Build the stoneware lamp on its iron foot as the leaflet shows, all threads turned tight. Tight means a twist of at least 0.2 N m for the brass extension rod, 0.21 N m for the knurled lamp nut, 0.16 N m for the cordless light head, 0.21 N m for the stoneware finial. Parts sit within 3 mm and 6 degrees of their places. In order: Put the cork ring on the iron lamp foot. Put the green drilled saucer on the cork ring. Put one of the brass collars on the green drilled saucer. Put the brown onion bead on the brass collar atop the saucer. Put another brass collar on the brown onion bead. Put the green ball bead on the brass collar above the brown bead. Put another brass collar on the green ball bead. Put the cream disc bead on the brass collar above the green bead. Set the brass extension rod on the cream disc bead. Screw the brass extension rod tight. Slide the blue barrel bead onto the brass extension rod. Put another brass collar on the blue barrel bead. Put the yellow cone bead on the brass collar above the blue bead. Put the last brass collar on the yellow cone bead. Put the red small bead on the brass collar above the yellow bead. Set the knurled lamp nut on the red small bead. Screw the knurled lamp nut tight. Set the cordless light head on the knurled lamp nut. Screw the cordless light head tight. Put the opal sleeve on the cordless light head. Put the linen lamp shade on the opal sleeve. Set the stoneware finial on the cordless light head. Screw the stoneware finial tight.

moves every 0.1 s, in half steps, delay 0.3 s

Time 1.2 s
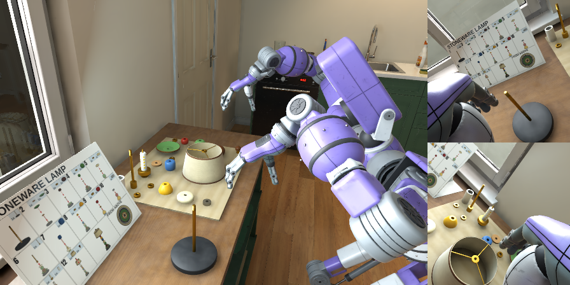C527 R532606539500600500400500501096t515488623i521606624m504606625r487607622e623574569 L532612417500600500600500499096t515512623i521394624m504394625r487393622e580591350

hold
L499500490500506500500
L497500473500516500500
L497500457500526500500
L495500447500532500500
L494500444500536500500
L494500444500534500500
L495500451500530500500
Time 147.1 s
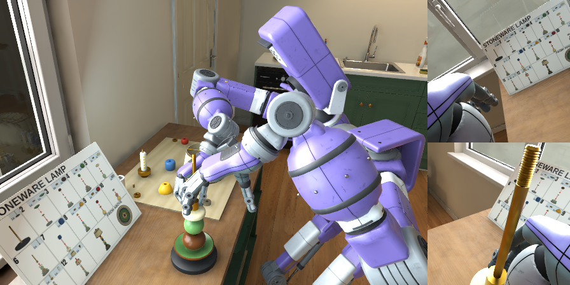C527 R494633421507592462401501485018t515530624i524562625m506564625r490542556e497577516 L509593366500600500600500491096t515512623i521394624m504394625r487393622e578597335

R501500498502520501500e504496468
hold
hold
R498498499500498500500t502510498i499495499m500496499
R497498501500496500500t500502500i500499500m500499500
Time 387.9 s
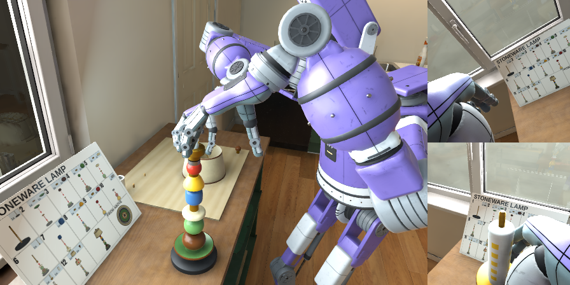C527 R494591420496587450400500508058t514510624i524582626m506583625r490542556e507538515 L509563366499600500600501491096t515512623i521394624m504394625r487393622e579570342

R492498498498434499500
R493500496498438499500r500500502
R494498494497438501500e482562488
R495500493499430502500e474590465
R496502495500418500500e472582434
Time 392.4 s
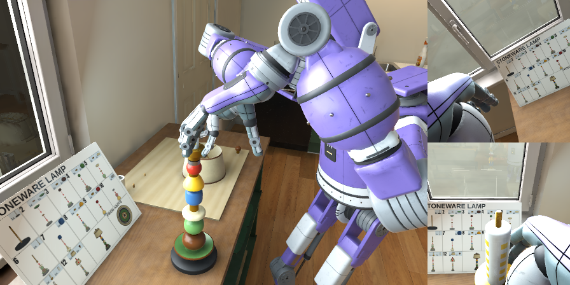C527 R494591421470586459419500559048t514515624i524577625m506578625r490543556e507538495 L509563366499600500600501491096t515512623i521394624m504394625r487393622e578570342

R499500502500478500500t500498500i500502500m500502500e501494528
R495502502500446500500t500498500i500502500m500503500
R492500502500414500500t500496500i500503500m500504500
R493500505500400500500t500497500i500504500r500499501e508524633
R493500505500400500500t501499500i500503500m500501500r500498505
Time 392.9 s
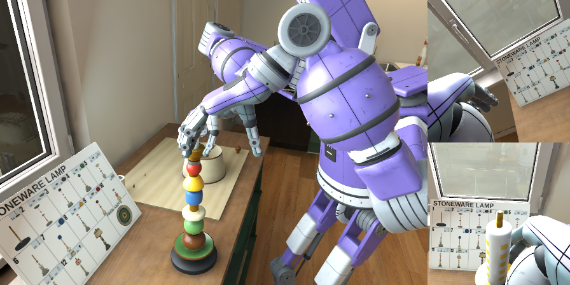C527 R494591420477586455412500547053t513513624i523579625m506581625r490543556e507537498 L509563366499600500600501491096t515512623i521394624m504394625r487393622e578570342

R495500502500412500500r500499505e517518580
R494500499500422500500m501500500r500499505
R493496496498430499500t501500500r500499505
R492500498498434499500r500499505
R493498496497438501500t501500500
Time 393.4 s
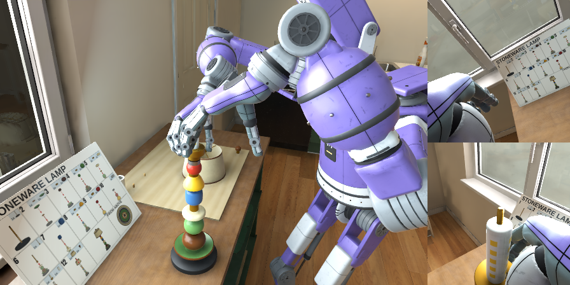C527 R494592421518587454407500463059t514510624i523583625m506583625r490542560e509542526 L509563366499600500600501491096t515512623i521394624m504394625r487393622e579570342

R494498494498438499500e480566478
R495500493500426500500e473588453
R497502494500414500500e474572424
R498502492500404500500
R500500491500402500500
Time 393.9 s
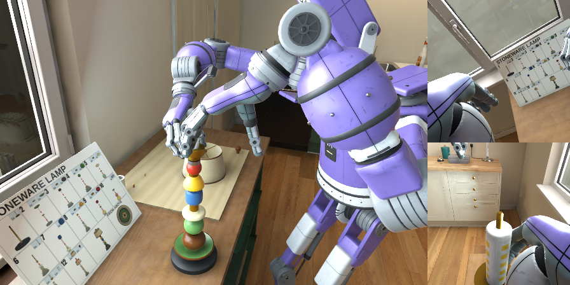C527 R493591421542587473446501416059t515510624i523583625m507584625r490540566e507552527 L509563366499600500600501491096t515512623i521394624m504394625r487393622e579569342

R503500490500406500500
R505500491500414500500e513480354
R504500493502428501500e526470363
R502498497501456503500
hold
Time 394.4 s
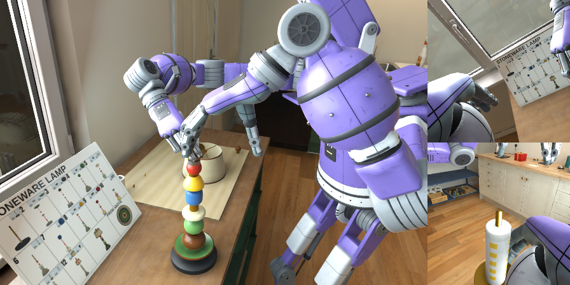C527 R493591420548586514530499405059t515510624i523583625m507584625r490540566e503563497 L509563366500600500600500491096t515512623i521394624m504394625r487393622e579569342

hold
hold
hold
R500500500502500501500
Rt500505500i500495500m500495500
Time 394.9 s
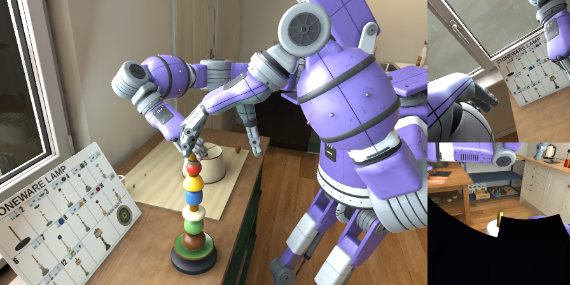C527 R493591420542587526555499416059t515510624i523583625m507584625r490540566e506559478 L509563366499600500600501491096t515512623i521394624m504394625r487393622e578570342

hold
R498500499500504500500t500505500i500495500m500495500
R498500499t500504500i500495500m500499500
R499500502500508500500t500499500i500495500
R499500502500512500500t500503500i500499500m500498500
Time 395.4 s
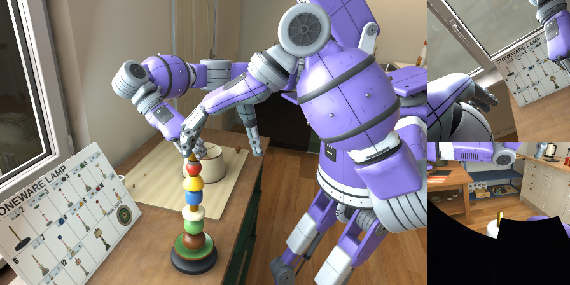C527 R493591420542587527554500416051t515514624i523579625m507580625r490540566e506559478 L509563366499600500600501491096t515512623i521394624m504394625r487393622e578570342

R498502503500530500500t501509499i500497499m500495499r500500498
R497502505500560500500t501515498i499494499m499492498r500500497
R498500508500580500500t501515498r500500497e486506641
R499500511500594500500t501516498i499492499m500493499r500500497e500494651
R500500509498598499500t501515498r500500497e514484639
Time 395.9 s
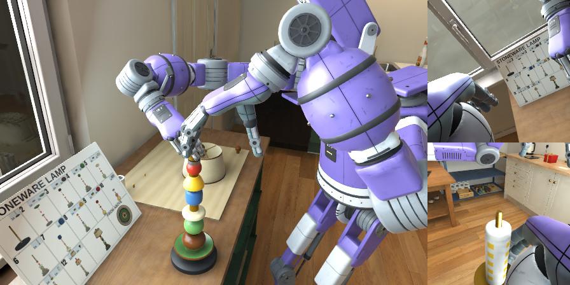C527 R493591420546587519537500407049t515514624i524578625m507578625r490540565e504560486 L509563366499600500600501491096t515512623i521394624m504394625r487393622e578570342

R501500507497592501500r500500497e522470613
R501500507497580501500r500500497e522452579
R503500506498574499500
R504500505498568499500r500501497
R505500503500564500500
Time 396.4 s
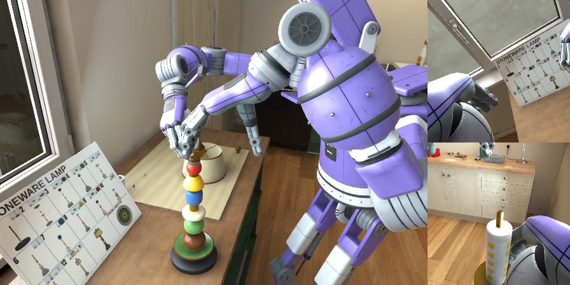C527 R493591420544587478455500410047t515515624i524577625m507578625r490541560e505557521 L509563366499600500600501491096t515512623i521394624m504394625r487393622e579569342

R505502503501564498500e504480500
R505502503501570498500r500501499
R506502501500576500500
R507500499500584500500
R508500498500596500500e483472399
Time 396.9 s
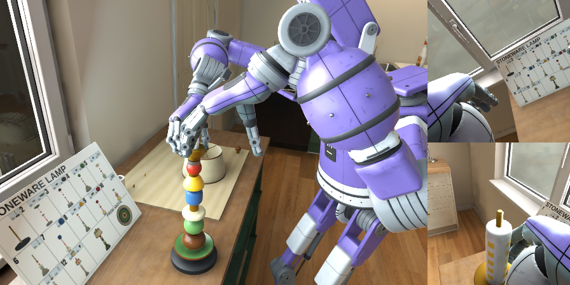C527 R493591421523587456411500455047t515515624i524577625m507578625r490542557e509545529 L509563366499600500600501491096t515512623i521394624m504394625r487393622e578570342

R508500498500602500500
R507500495502602501500e497480357
R505500496502576501500e505486393
R504500497502536501500
hold
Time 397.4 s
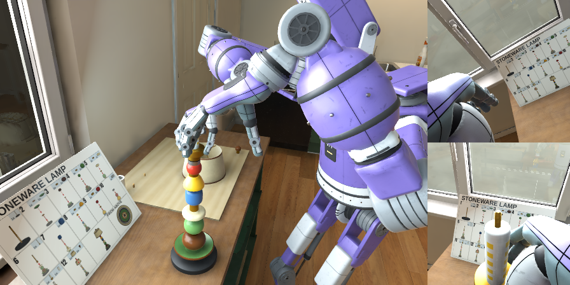C527 R494591421482586453407501537047t515515624i524577625m507578625r490542556e506540509 L509563366500600500600500491096t515512623i521394624m504394625r487393622e578570342

R500500500
Rt503514498i499493499r500501500
Rt501507499i499497499m500496499
R498500499500496500500t499500500i500501500m500501500r500499500
R498500499500492500500t500499500r500499500
R500500500500488500500t500499500i500502500m500502500
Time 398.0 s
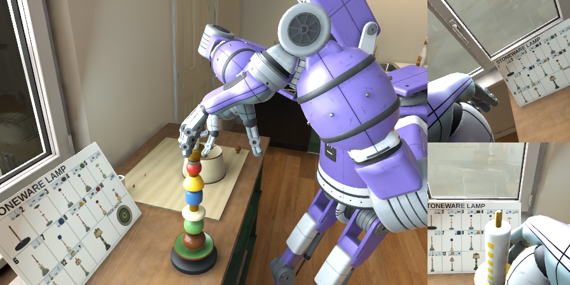C527 R494591421470586459419500559047t515515624i524577625m506578625r490543556e507538494 L509563366499600500600501491096t515512623i521394624m504394625r487393622e579570342

R497500501500464500500t500498500i500502500m500502500
R494502503500428500500t500497500i500503500m500503500
R493502505500406500500t500496500i500503500m500503500e502524632
R493500505501400498500t500498500i500503500r500499502e513524629
R493498501500404500500r500499505e517526601
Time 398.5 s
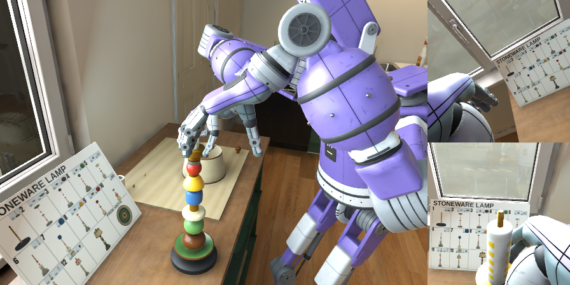C527 R494591420476586455412500547052t514513624i524580625m506581626r490542556e506539500 L509563366499600500600501491096t515512623i521394624m504394625r487393622e579570342

R494500499500418500500t501500500r500499505e516512566
R494500499498426499500r500499506
R492498498498432499500r500499505
R492500498498434499500r500500504
R494498494498436499500e485552485
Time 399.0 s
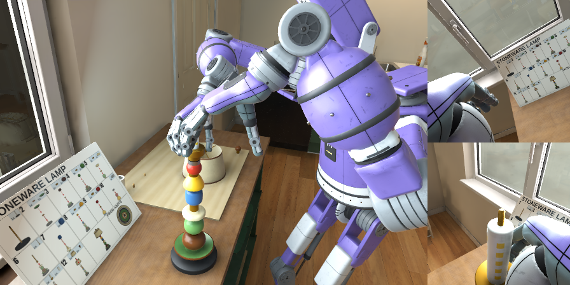C527 R494592421518587455407501463059t514510624i524583625m506584625r490541560e508544527 L509563366499600500600501491096t515512623i521394624m504394625r487393622e579570342

R495498493500430500500e478580465
R495500493500418500500e474578435
R497502494498408499500e476552407
R500500491497400501500
R503500490499402502500
